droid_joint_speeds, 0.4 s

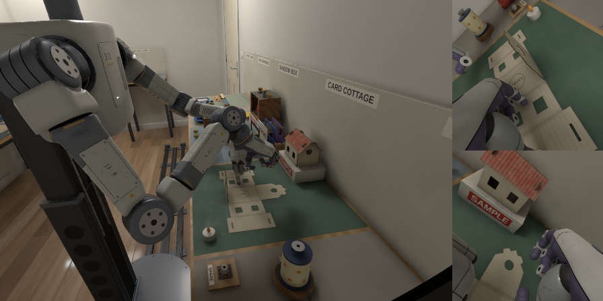R joints 20 12 -35 111 -2 -90 38, 525 -81 95, 3 0 -100, 100 -2 3, 27, tips 17 18 106, 17 76 107, 6 43 74, -10 40 66, -21 39 60. L joints 38 27 -59 94 67 -67 -41, 457 23 19, 1 6 -100, 1 100 6, 50, tips 15 -2 125, 15 -91 126, 6 -44 74, -10 -40 66, -22 -39 60. Torso joints 802. Base. Camera 336 -685 504, 11 88 -47, 99 -15 -5

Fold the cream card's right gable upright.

[0.38, 0.00, -0.18, -0.95, 0.34, 0.47, 0.08, 0.72, 0.000, 0.000, 0.000, 0.000, 0.000, 0.000, 0.000, 0.000, 0.000, 0.000, 0.000, 0.000, 0.000, 0.000, 0.000, 0.00, 0.00, 0.00, 0.01, 0.00, 0.00, 0.00, 0.51, 0.000, 0.000, 0.000, 0.000, 0.000, 0.000, 0.000, 0.000, 0.000, 0.000, 0.000, 0.000, 0.000, 0.000, 0.000, -0.001, 0.000, 0.000, 0.000]
